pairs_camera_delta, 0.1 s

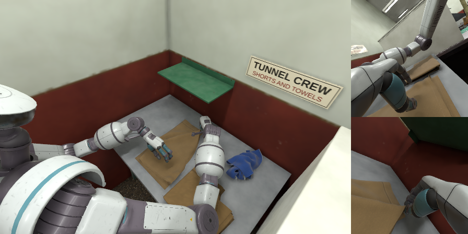R 186 79 1251, 2 44 90, 4 -90 44, 0, tips 23 50 154, 32 67 156, 6 62 155. L -73 236 1048, 38 84 39, -73 1 68, 50, tips 22 -23 153, 29 -93 155, 5 -94 154. Base. Camera 952, 0 -74 -67

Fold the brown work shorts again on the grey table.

R: position x=-3 y=+8 z=+3 grip=+1 thumb thumb_x=+2 thumb_y=+30 thumb_z=-13 index index_x=-3 index_y=-20 index_z=-9 middle middle_x=+0 middle_y=-10 middle_z=-5 | L: grip=+1 thumb thumb_x=+0 thumb_y=+0 thumb_z=+0 index index_x=+0 index_y=+0 index_z=+0 middle middle_x=+0 middle_y=+1 middle_z=+0 | base forward=+0 left=+0 turn_left=+0.0
